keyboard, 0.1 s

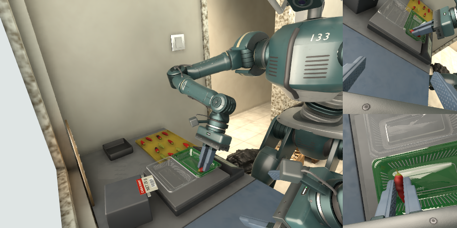R 60 377 545, -39 89 -24, -53 0 85, 13. L 149 307 320, -41 52 75, 72 -32 61, 110. Base. Camera 438, -4 32 95, 99 12 0

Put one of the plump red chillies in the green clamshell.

R> f1 z7
